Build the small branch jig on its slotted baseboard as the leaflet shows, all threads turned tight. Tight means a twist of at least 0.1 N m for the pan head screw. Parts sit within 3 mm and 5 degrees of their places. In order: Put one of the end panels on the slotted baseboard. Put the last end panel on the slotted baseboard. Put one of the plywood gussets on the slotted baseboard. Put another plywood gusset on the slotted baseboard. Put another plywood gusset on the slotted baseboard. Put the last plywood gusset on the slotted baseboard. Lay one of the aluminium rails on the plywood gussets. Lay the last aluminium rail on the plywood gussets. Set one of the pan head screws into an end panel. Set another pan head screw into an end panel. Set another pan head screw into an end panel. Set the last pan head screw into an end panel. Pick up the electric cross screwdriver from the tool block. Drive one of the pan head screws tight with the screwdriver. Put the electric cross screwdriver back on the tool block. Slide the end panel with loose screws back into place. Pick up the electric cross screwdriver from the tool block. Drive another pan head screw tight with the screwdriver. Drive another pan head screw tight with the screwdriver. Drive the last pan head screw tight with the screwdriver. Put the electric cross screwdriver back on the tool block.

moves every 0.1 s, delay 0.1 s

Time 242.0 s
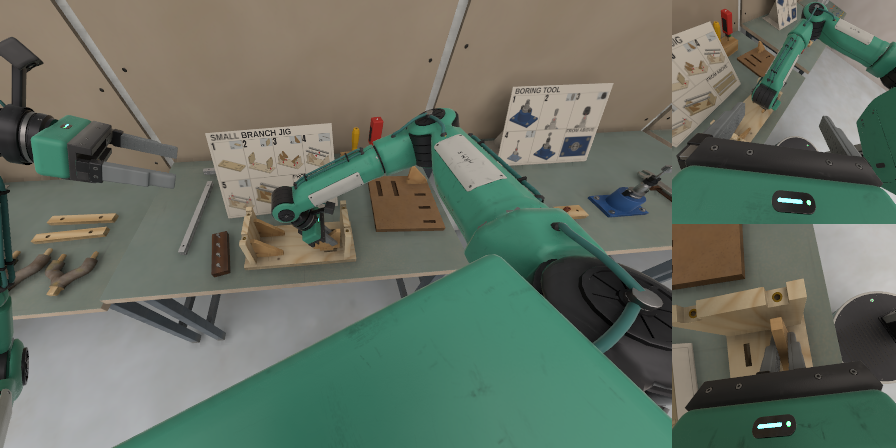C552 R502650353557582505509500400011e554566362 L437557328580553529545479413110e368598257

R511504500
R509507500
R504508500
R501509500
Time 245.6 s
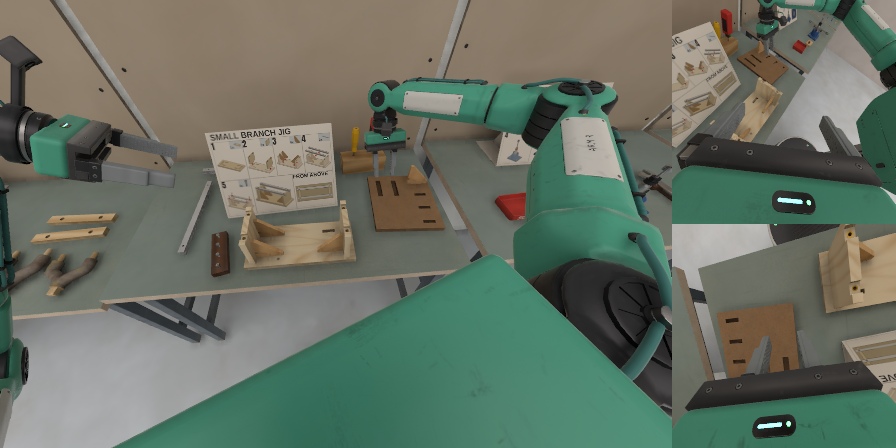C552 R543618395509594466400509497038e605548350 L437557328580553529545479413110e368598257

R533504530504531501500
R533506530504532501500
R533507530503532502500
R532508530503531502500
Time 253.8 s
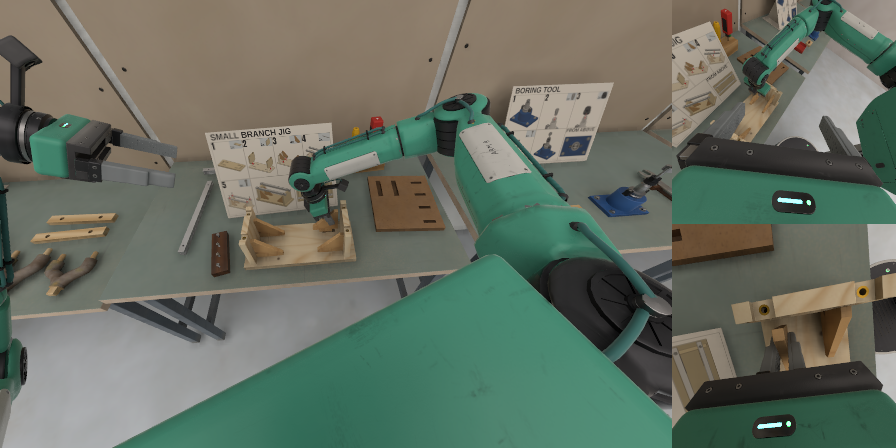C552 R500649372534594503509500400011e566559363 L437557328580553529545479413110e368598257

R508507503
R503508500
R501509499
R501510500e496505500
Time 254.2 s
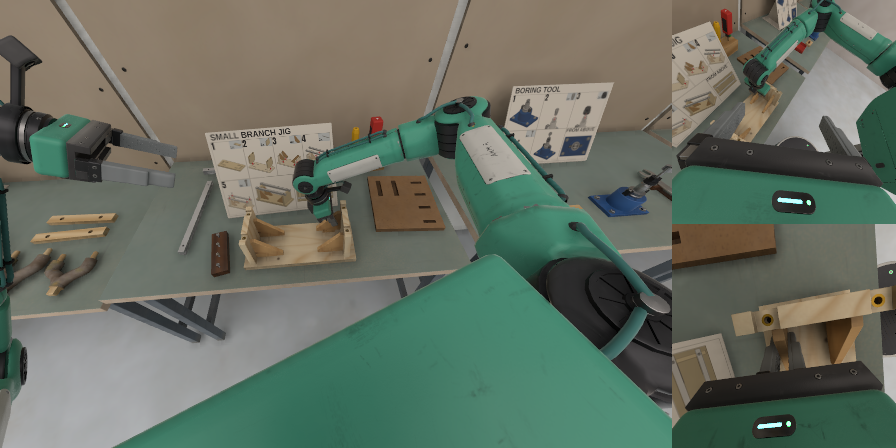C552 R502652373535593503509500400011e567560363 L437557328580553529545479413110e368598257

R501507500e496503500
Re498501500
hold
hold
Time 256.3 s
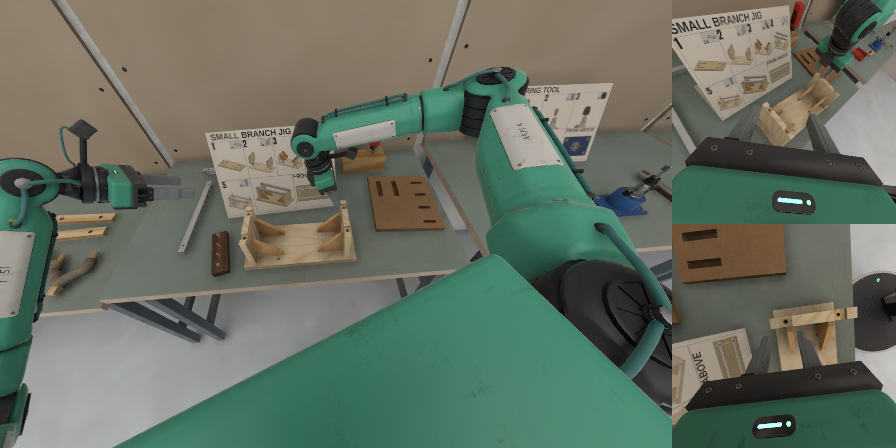C552 R506626377533595503513498401038e574547362 L416590350560557556575486435060e368609243

R544521518e528509493 L471544528500484504491
R539525516501502498500e522511494 L470544528500484503500
R534521513502502498500e516508495 L469544528500484503500
R525515510502502498500e512506496 L469542528500484504500
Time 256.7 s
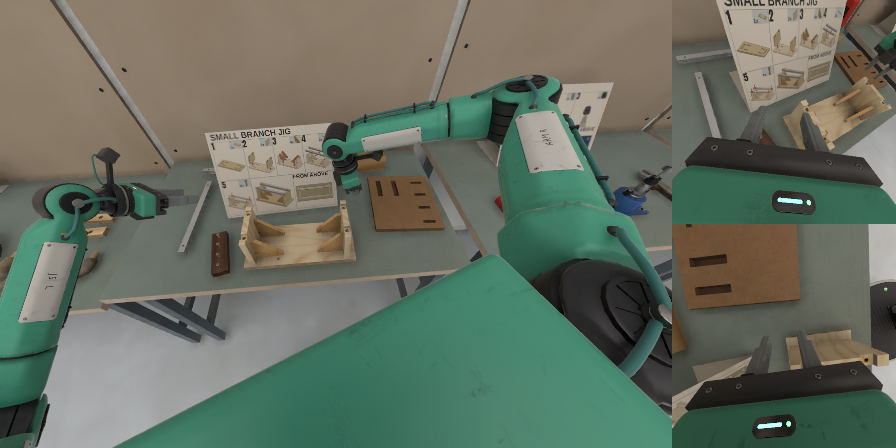C552 R523634384533594503511499401038e588549358 L403609362543560568588489453050e371615240

R518509507501502498500 L469542527500484504500
R510505503 L469542527500484504500
L468541528500484503497
L468541528499483503500
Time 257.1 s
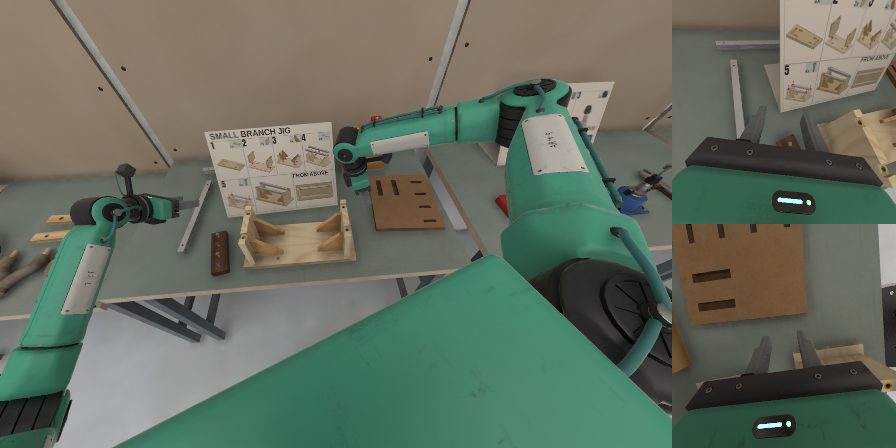C552 R530638387535594503509500400038e592550357 L390627374524562575596494474050e376619243

L468540527499483504500
L471536525499485504500
L476531521499487503500
L482523516499489502500
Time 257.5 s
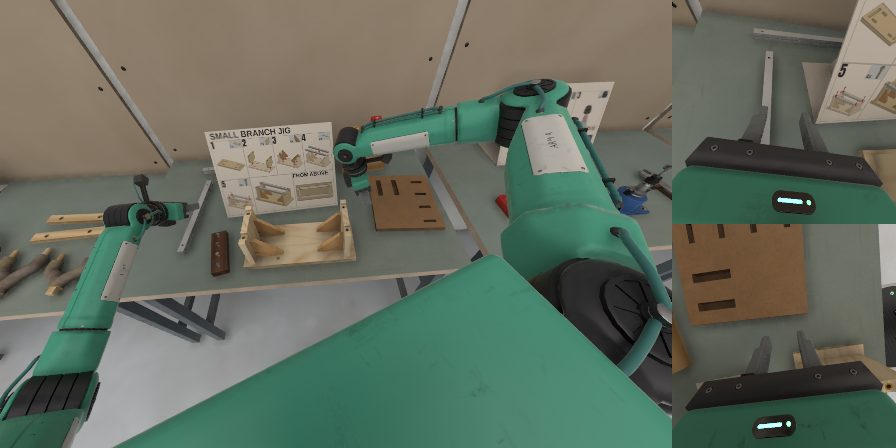C552 R530638387535594503509500400038e592550357 L377643385504564577600498496047e382621249

L488516511500492501500
L494507506500495501500
hold
L500498499
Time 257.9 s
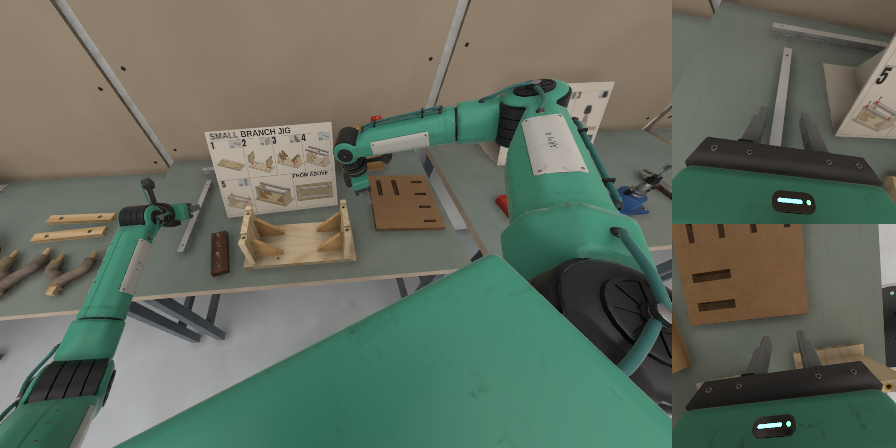C552 R530638387535594503509500400038e592550356 L373650389496565576600500506047e386621255

hold
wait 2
L500498499
R499499498 L500497499
hold
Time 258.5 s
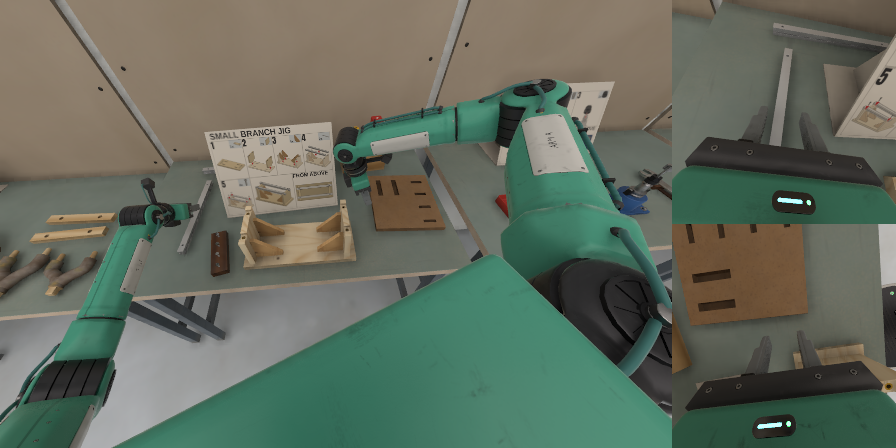C552 R530638387535594503509500400038e592550357 L373649389495565576600500506047e386621255

hold
hold
L498509504
L497519509501500500500
L497523511
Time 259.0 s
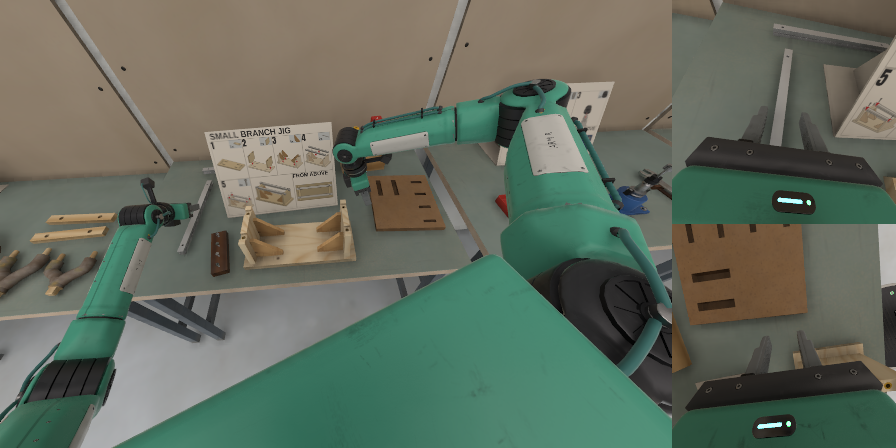C552 R529638387535594503509500400038e592550357 L372650390495564576600500506047e386621256

L498521510
L499519509
L500517507
L500510503
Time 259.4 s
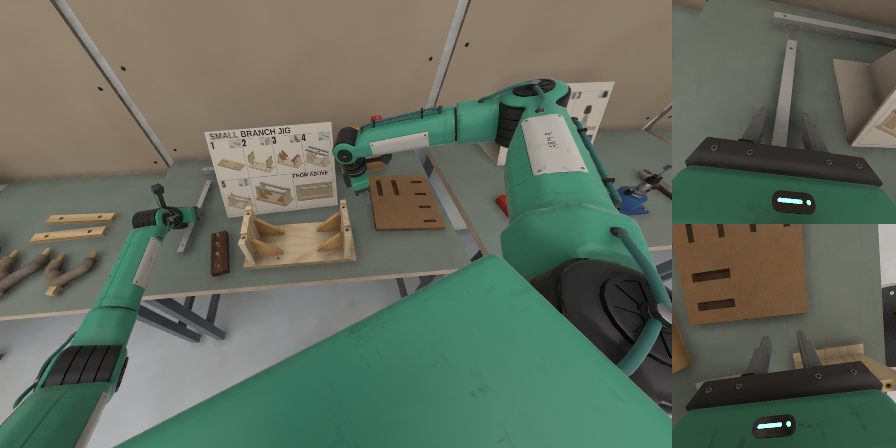C552 R529638387535594503509500400038e592550357 L371660395496564577600500506047e390620261

L500503500
hold
L500499499500500500460
L500499499500500500460
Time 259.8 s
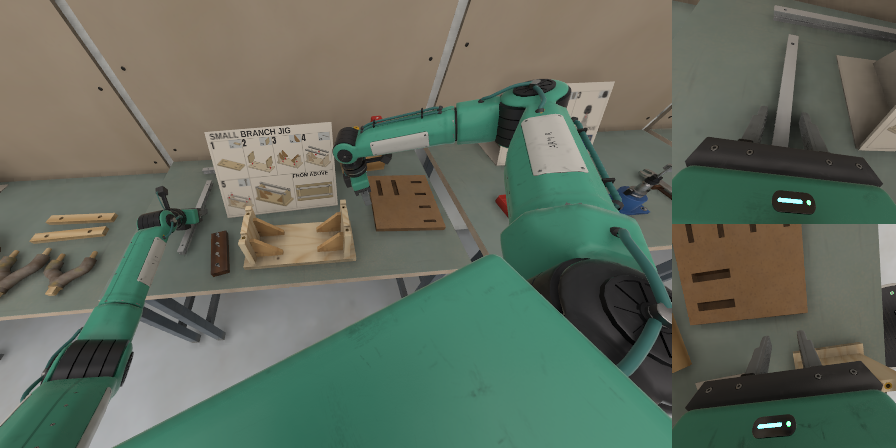C552 R529638387535594503509500400038e592550357 L371663396495564577600500506047e391620262

L500499499500500500463
hold
hold
hold
L499484491
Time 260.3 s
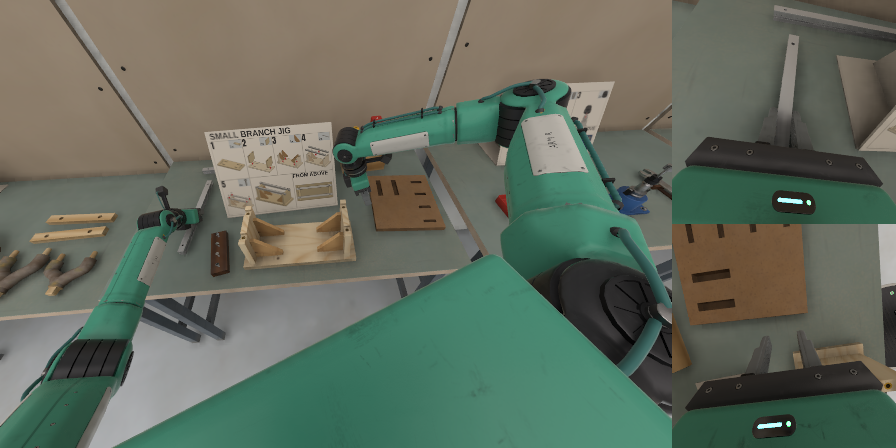C552 R529638387535594503509500400038e592550357 L371663396496564577600500506020e391620263

L499467482499499501500
L500455469499498503500e486505473
L503453459498498504500
L508454455497499506500
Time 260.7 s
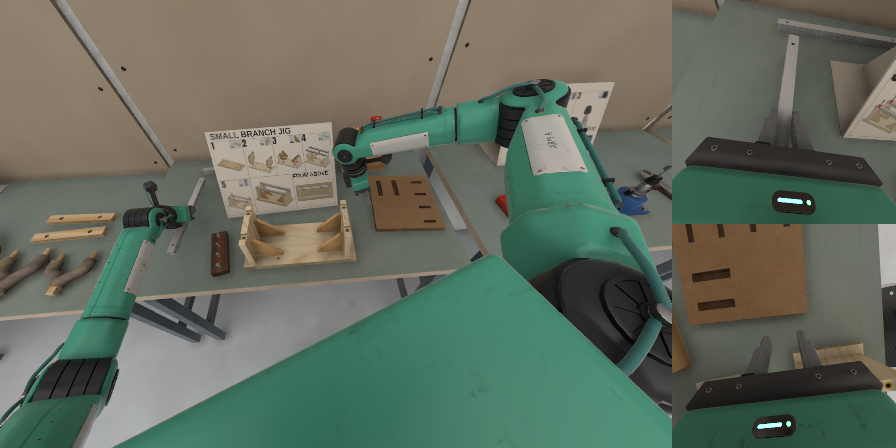C552 R530638387535594503509500400038e592551356 L371651387492565575600503508020e387622255

L513456455495501507500
L522458456494506508500
L529459458492513507500
L538463461491518506500
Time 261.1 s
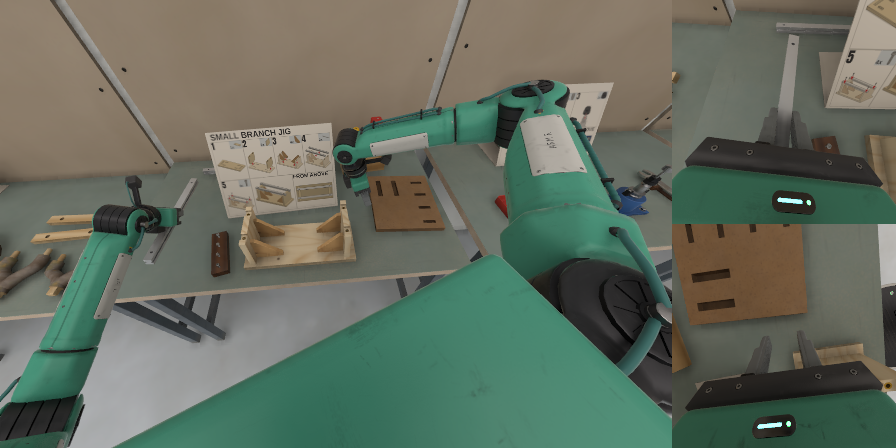C552 R530638387535594503509500400038e592551357 L378633369488570571599514502020e379622241

L545465464492519504500
L552470468492520502500
L557474472493522500500e496493508
L562479478494524497500
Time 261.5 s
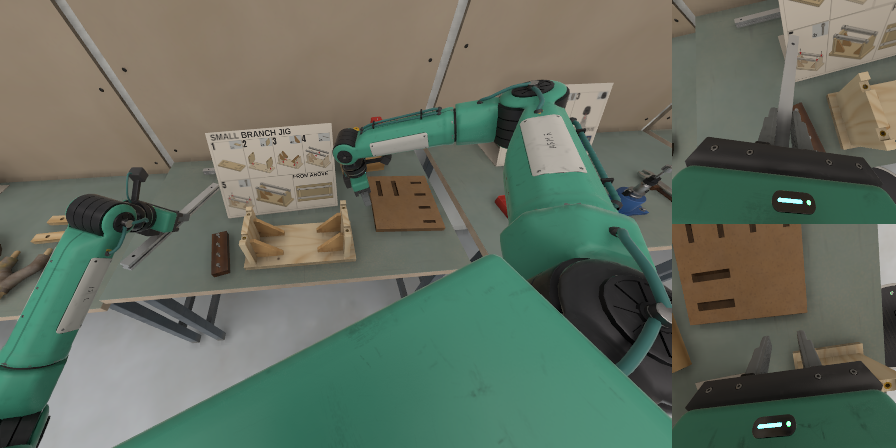C552 R529638387535594503509500400038e591551357 L397621354503578563595518473020e372617238

L566482482496525494500
L569487486498526492500
L570491489499528490500
L571494493500529489500e521509522
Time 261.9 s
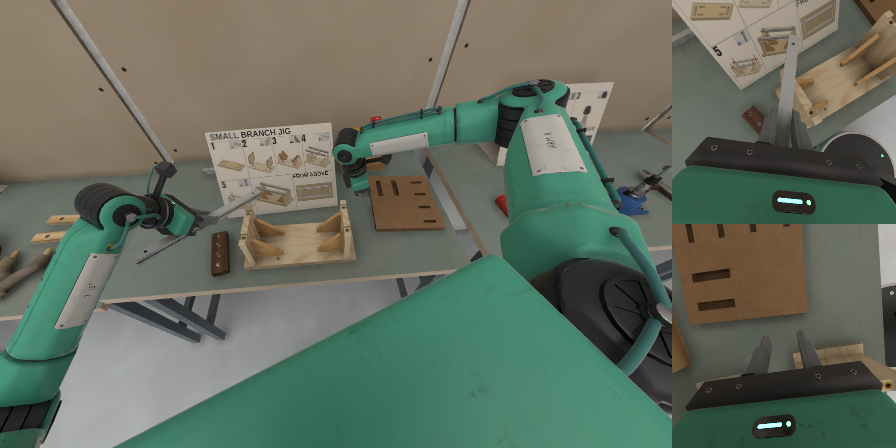C552 R529638387535594503509500400038e591550357 L424615347531579553580509441020e373616243

L571498495502529489500e526512523
L570503498503529489500e529512524
L568507500503530490500e531511526
L564513502503529491500e534509528
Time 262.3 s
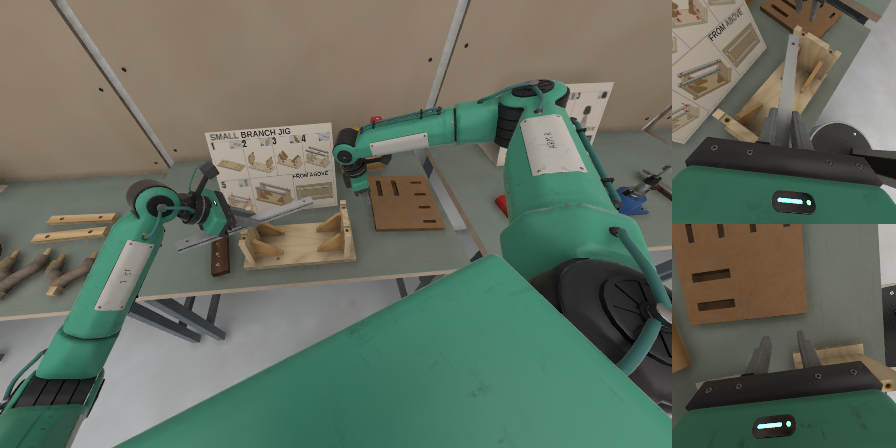C552 R529638387535594503509500400038e591551357 L453615346561571534548500413020e383620252

L558519503503527493500e534507526
L544527502502522495500
L530530501501516498500
L514520499501508499500
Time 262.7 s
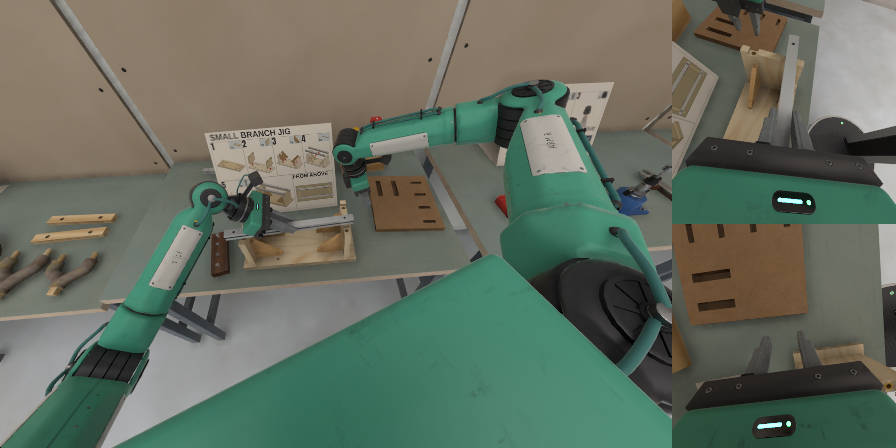C552 R529639387535594503509500400038e591551357 L475625347576564510514500401020e396624262

L504506499
hold
L499499498500500500500
L499498499501500500500
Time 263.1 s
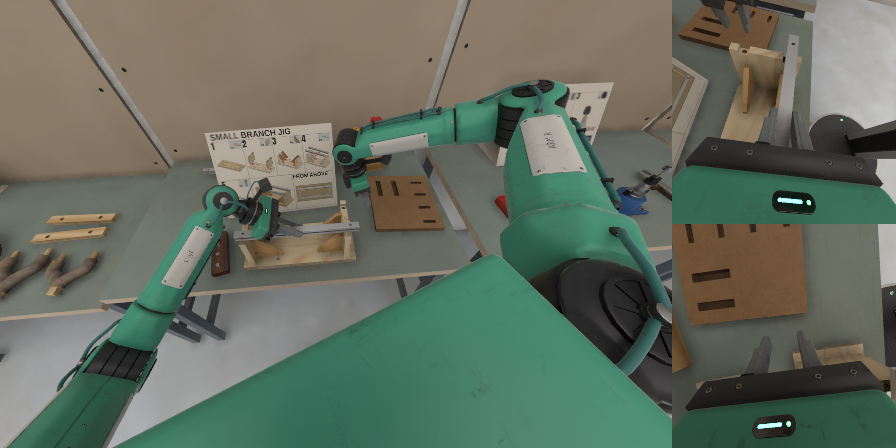C552 R529638387535594503509500400038e591551357 L478629348576564508510501400020e399625263

L495497502507501501500
L491496503513501502500
L493497501517500502500
L497499499517500501500
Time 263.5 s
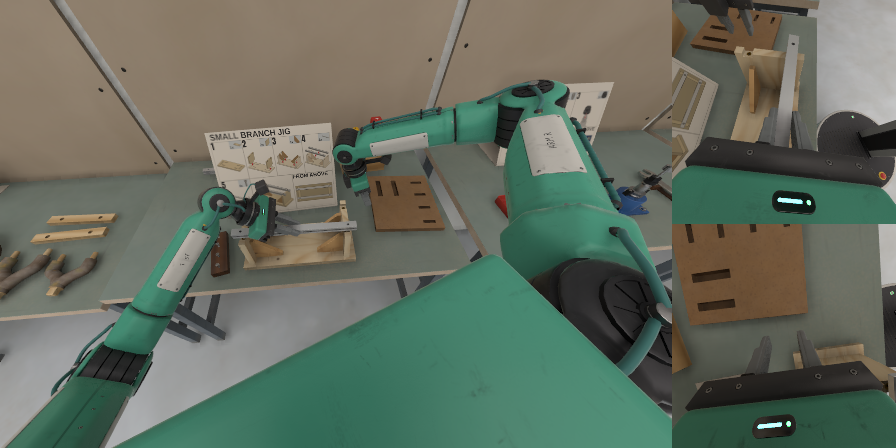C552 R529638387535594503509500400038e591551357 L475628349575564515508513401020e397625262

L500502498511500500500
L500504498
L500504499500500500500
L499504499
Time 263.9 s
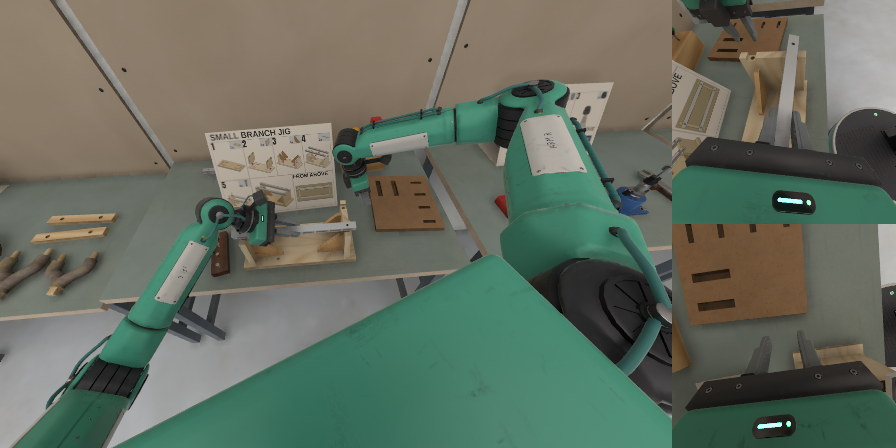C552 R529638387535594503509500400038e591551357 L475630349575562523508526404020e396627257

L500501497
L500500496
L500500496496500500500
L499500498492500500500
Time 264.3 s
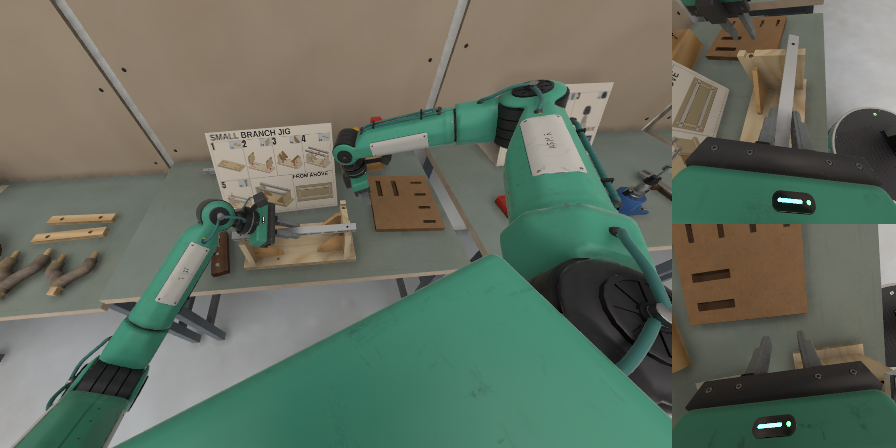C552 R529638387535594503509500400038e591551357 L475631348575562523508525404020e396628257

L500499499489500499500
L500499499487500499500e507496513
L499499499487500499500
L499500500489500499500
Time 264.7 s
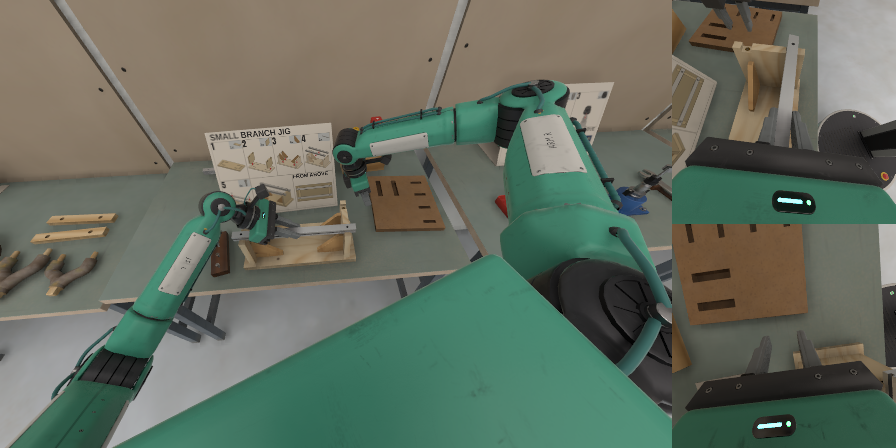C552 R529638387535594503509500400038e591551357 L475631348576564512509508401020e397626260

L500501500493500499500
L500501500
hold
hold
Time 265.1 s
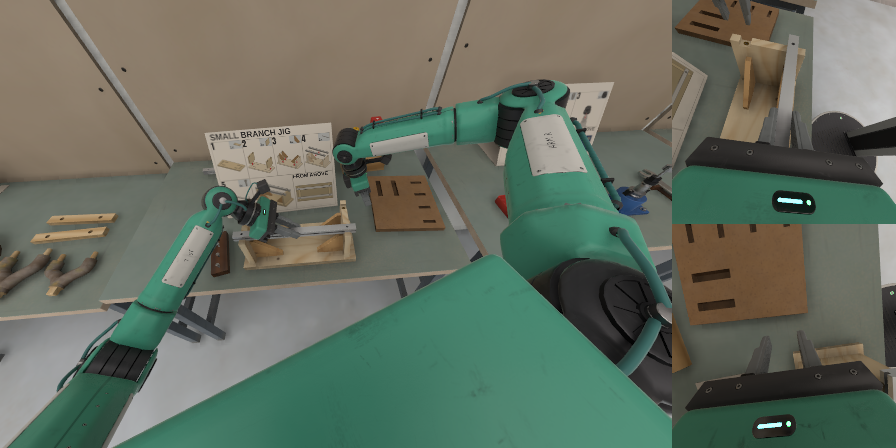C552 R529638387535594503509500400038e591551357 L475632349577564506508499400020e399625263

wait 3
L499500498
hold
hold
L499500498500500500528
hold
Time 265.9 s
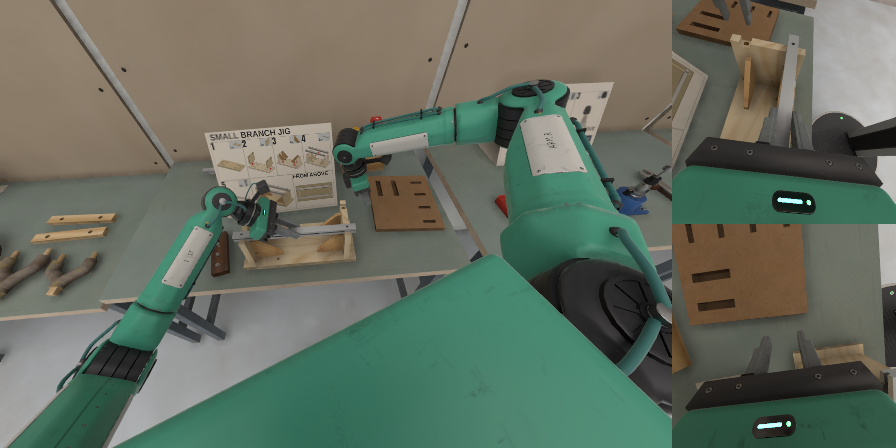C552 R529638387535594503509500400038e591551357 L475632349577564506509500400020e399625263

hold
L500499499
hold
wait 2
L495484498
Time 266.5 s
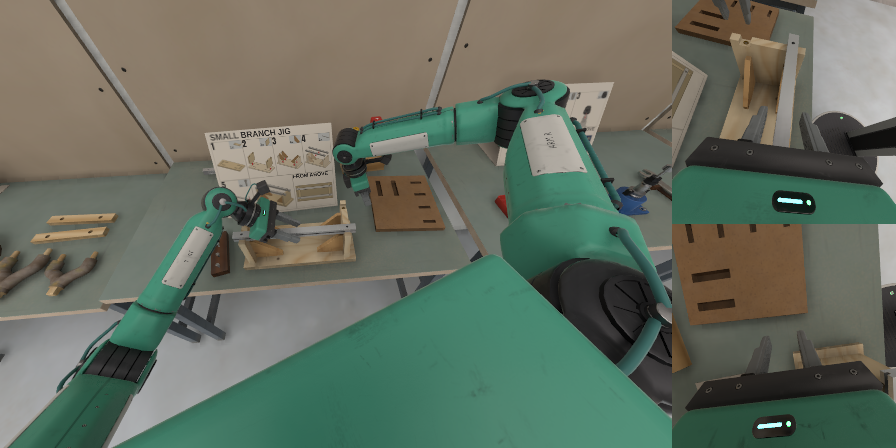C552 R529638387535594503509500400038e591551357 L475632349577564506509500400048e399625263

L492469498
L494466499
L499473499
L501483499
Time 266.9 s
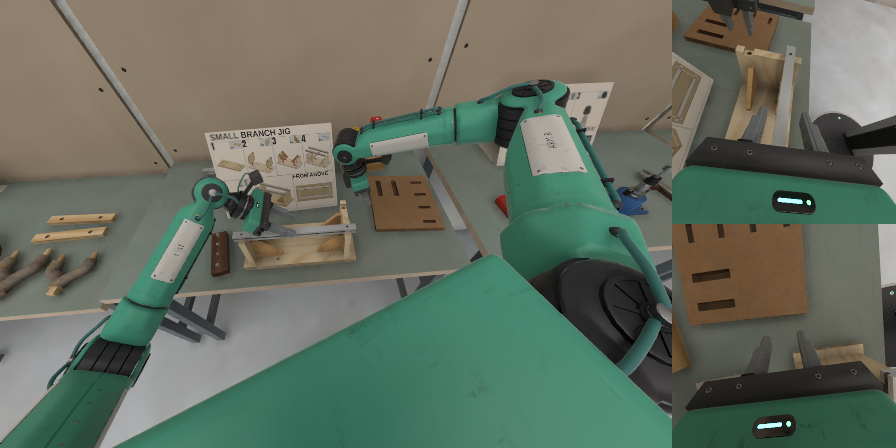C552 R529638387535594503509500400038e591551357 L473623349576564507509500400048e396621265

hold
hold
hold
B502502497
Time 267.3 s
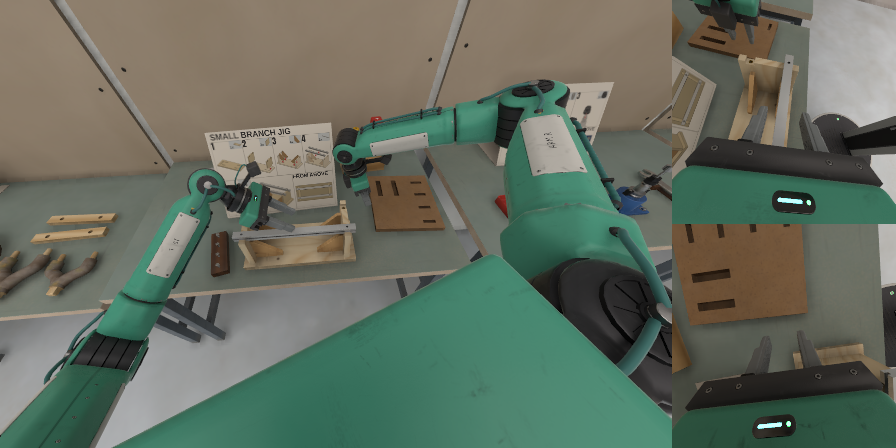C552 R529638387535594503509500400038e591551357 L473619349577564506509500400048e396620267

B506508489
B513516476
B520525464
L497500499 B527532453
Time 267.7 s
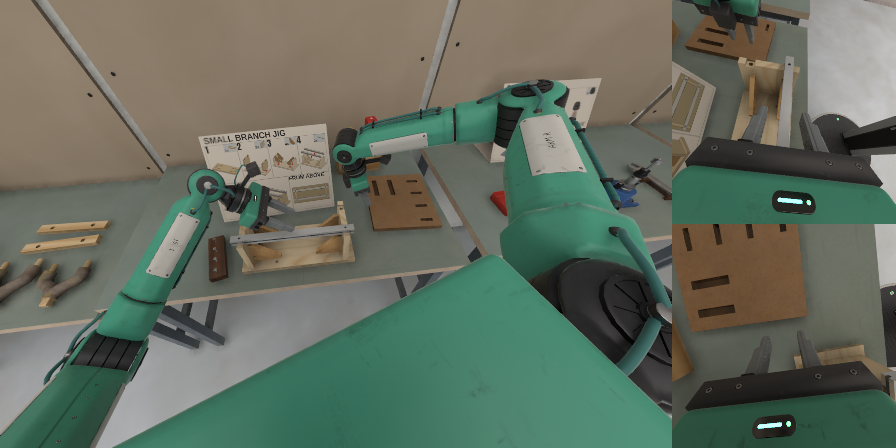C552 R529638387535594503509500400038e590551358 L473619349576564506509500400048e396620265

B533538443
B538543435
B542547429
B545550424
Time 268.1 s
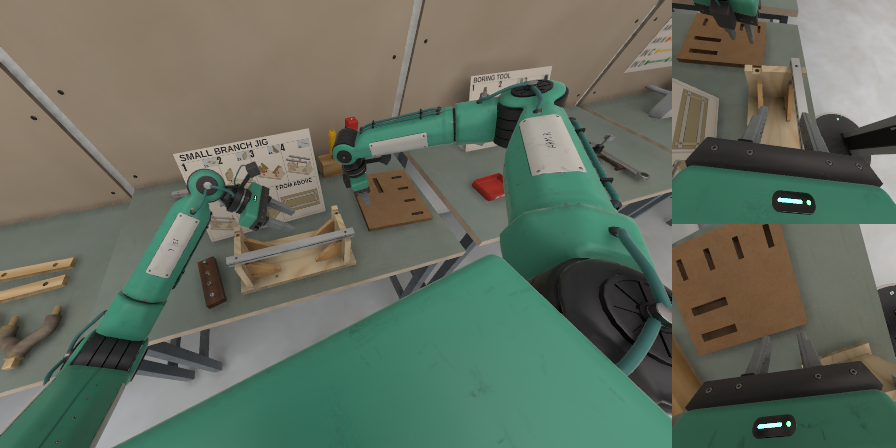C552 R529638387535594503509500400038e590551359 L473619349577564506509500400048e398620263

B546552421
B546551422
B544549425
B541547429
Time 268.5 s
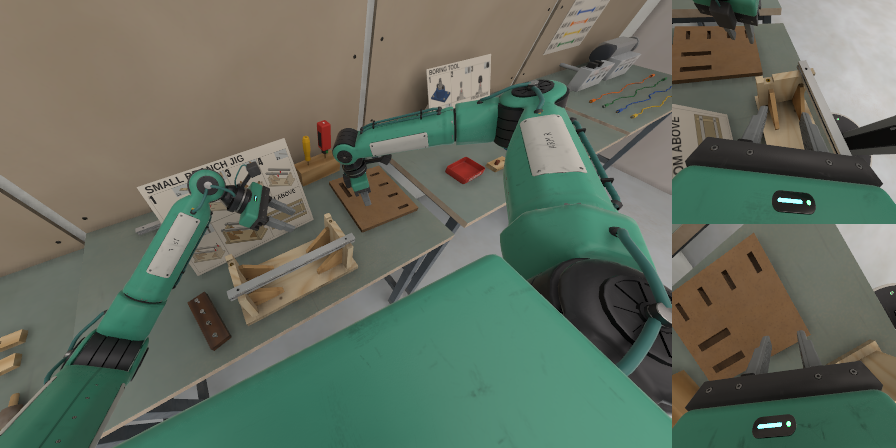C552 R530638387535594503509500400038e591551359 L473619349577564506509500400048e399620263

B537543435
B532537444
B526531454
B519523466
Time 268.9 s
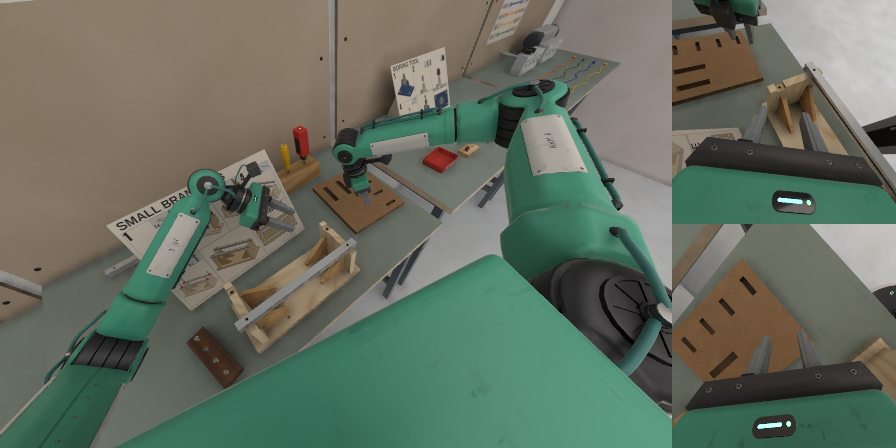C552 R530638387535594503509500400038e592551358 L474619348577564506509500400048e398620264

B512515478
hold
hold
hold
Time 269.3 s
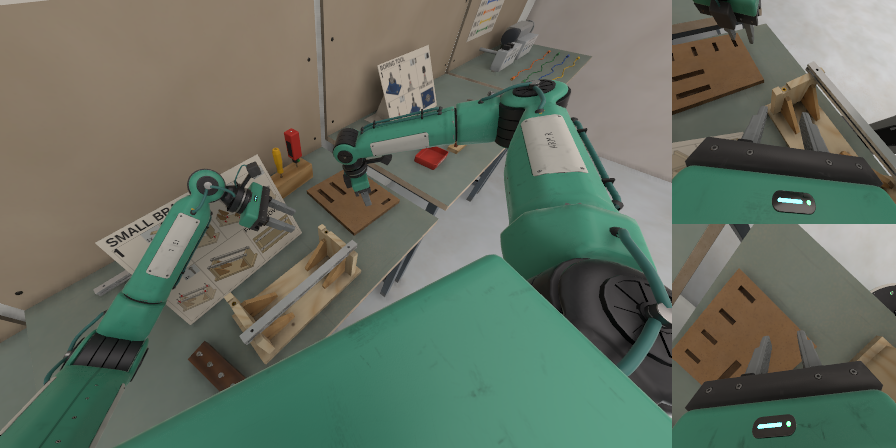C552 R530638386535594503509500400038e592550356 L474619348577564506509500400048e397620266

L484481500500497500500 B500500499
L465464501500494500500
L453458501500492500500
L450463500500492500500
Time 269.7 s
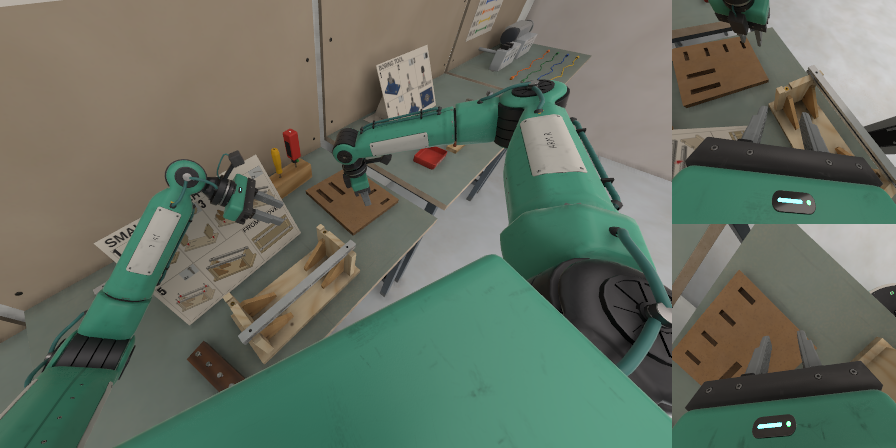C552 R529638387535594503509500400038e591551357 L464610349576564511514500401048e392617266

L448468499500492500500
L447473499499492500500e478486491
L445477499499493500500e480487490
L444480500499493500500
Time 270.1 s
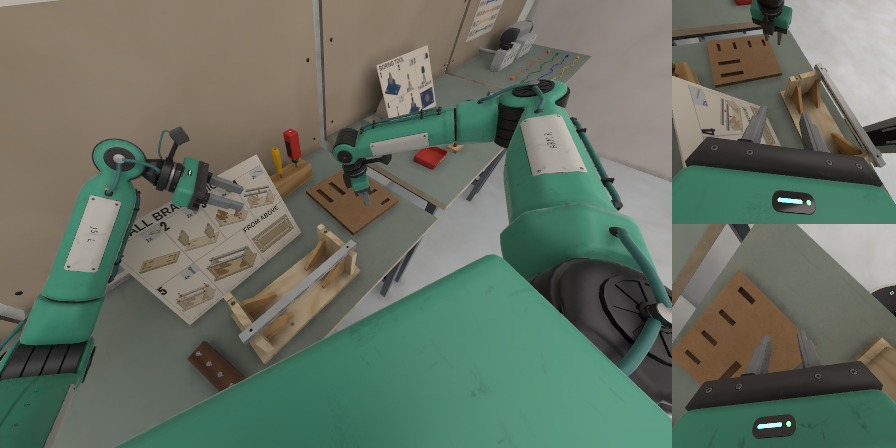C552 R529638387535594503509500400038e591551357 L442597349574565519526499403048e381610263

L442483499500492501500
L441487498500492501500
L440491497500493500500
L441496497500493500500
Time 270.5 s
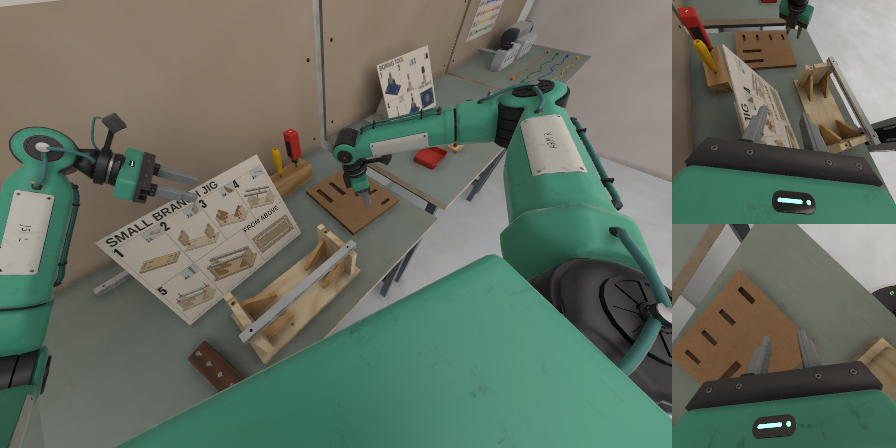C552 R529638387535594503509500400038e592551357 L418591349571565527537499407048e371604256

L441501497500493501500e487493485
L441506496500492501500
L443512496500492500500
L444518496500493500500
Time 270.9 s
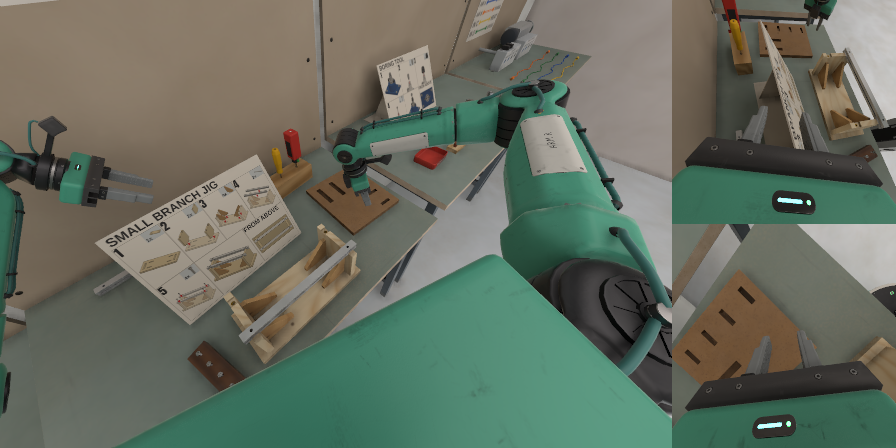C552 R529638387535594503509500400038e592551357 L392592348568565534546498411048e365601249

L447525495500493501500
L450531495501493501500
L455537495501492500500
L460542496501492500500
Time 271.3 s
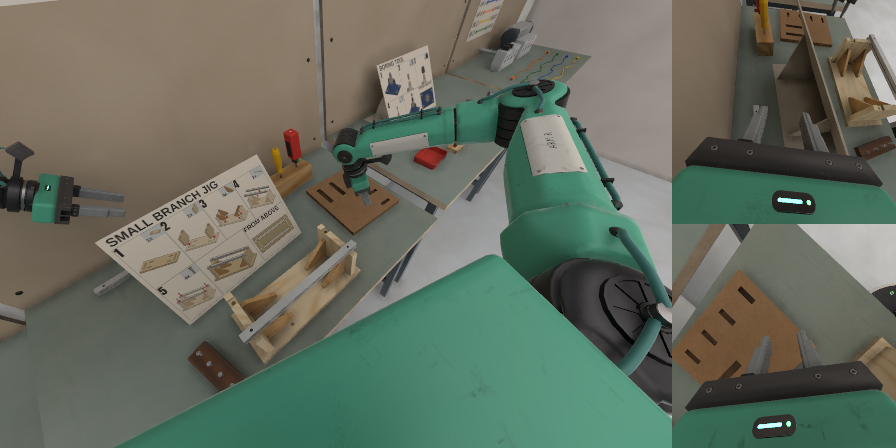C552 R530638387535594503509500400038e592551357 L370604347564565541555499417048e361600241

L465547496501493501500e505512492
L471550497500493501500e507514494
L479553498500492500500e508516495
L484554499501492500500e509516496
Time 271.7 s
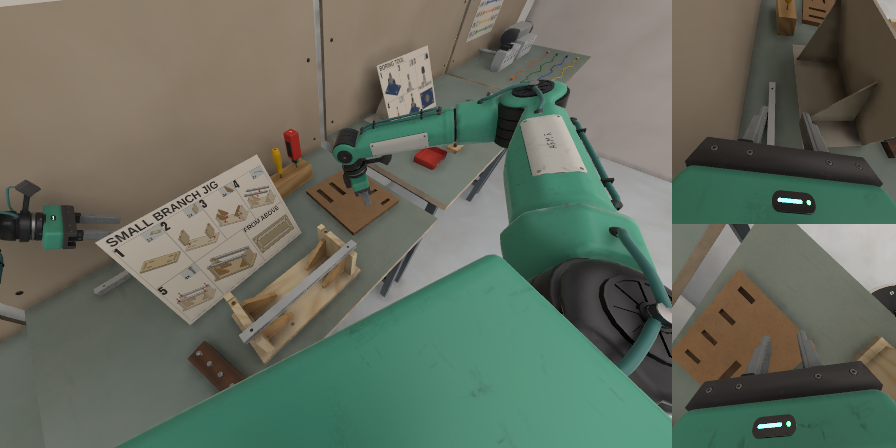C552 R530638387535594503509500400038e592550357 L356624346559565548564499423048e363605237

L490551501501493501500e511515499
L496544502500494501500e511514502
L500533503500496501500
L501523502500497500500
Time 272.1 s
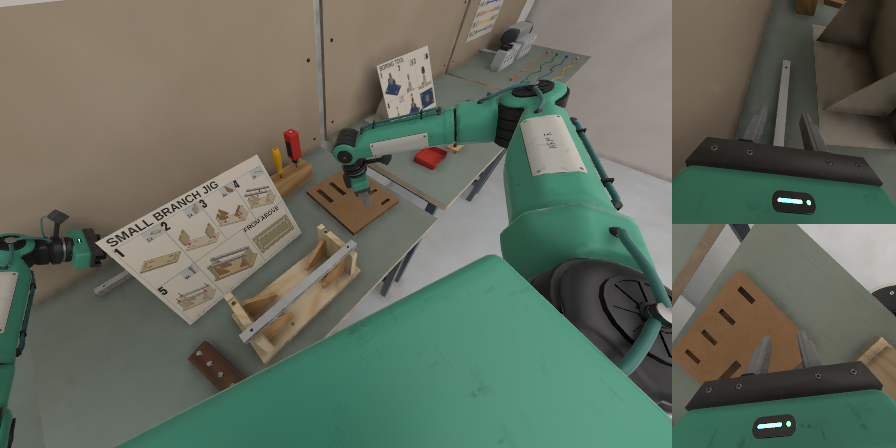C552 R530638387535594503509500400038e592551357 L352645347554564554571500429048e367612235

L501511501500498500500
hold
hold
hold
hold
